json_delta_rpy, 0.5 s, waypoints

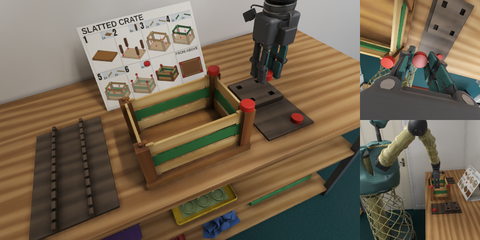R 536 -277 1012, 0 -1 -100, -22 -98 1, 32. Base. Camera 231 170 1361, 61 -35 -71, -57 -82 -9

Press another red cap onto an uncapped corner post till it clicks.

{"arm": {"position": {"x": 17.3, "y": 195.0, "z": -5.0}, "rotation": {"roll": 0.6, "pitch": -0.1, "yaw": 0.0}, "grip": 0.00}}
